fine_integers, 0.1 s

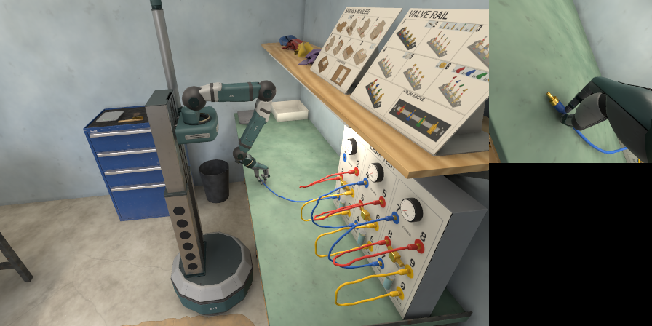R 377 -1 16, 11 -27 -96, 94 35 1, 1, tips 15 35 125, 16 58 127, 6 44 74. Base. Camera 190 -1246 909, 6 85 -52, 99 -10 -6
37723,-143,1594,16413,23731,-2318,53,1504,3530,12452,1557,5798,12684,639,4367,7428,0,0,0

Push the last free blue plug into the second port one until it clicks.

37991,-156,1344,18781,23258,-1675,0,1504,4030,12452,1657,4798,12484,637,4379,7391,-2,-5,-2
